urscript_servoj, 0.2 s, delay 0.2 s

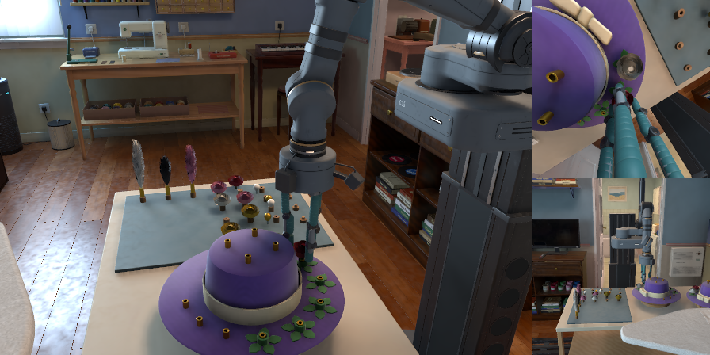R joints -83 87 55 111 -5 16 -13, 422 134 863, 0 0 -100, 10 -99 0, 38. Torso joints 860. Camera 652 831 1336, -20 -89 -41, -98 22 0
servoj([-1.4557, 1.5174, 0.9512, 1.9460, -0.0796, 0.2818, -0.2279])
rq_move(180)
set_torso([0.860])

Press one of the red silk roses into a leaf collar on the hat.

servoj([-1.4481, 1.5091, 1.0052, 1.9200, -0.0737, 0.2505, -0.2175])
rq_move(197)
